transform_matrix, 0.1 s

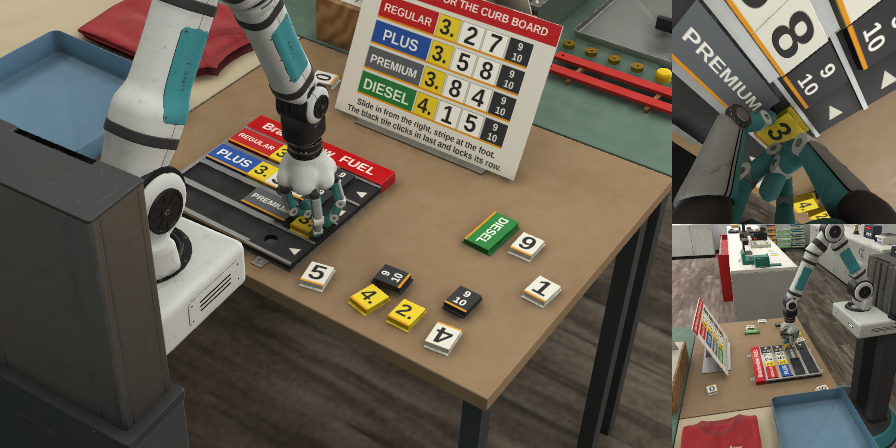R 455 -26 35, 3 -2 -100, -8 -100 2, 40, tips 0 -29 147, -20 7 93, 15 23 148, -15 23 149, 13 4 121. Base. Camera -823 -895 1280, 65 42 -63, 54 -84 0
matrix: 0.996 -0.081 0.032 0.455 -0.081 -0.996 -0.023 -0.026 0.034 0.020 -0.999 0.035; gripper: 0.040; thumb: 0.000 -0.029 0.147; index: -0.020 0.007 0.093; middle: 0.015 0.023 0.148; ring: -0.015 0.023 0.149; little: 0.013 0.004 0.121
base: 0.000 0.000 0.000

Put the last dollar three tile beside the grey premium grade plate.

matrix: 0.997 -0.083 -0.006 0.457 -0.083 -0.996 -0.016 -0.008 -0.005 0.017 -1.000 0.032; gripper: 0.025; thumb: 0.000 -0.006 0.136; index: -0.020 0.006 0.093; middle: 0.010 0.008 0.142; ring: -0.009 0.005 0.141; little: 0.014 0.005 0.119
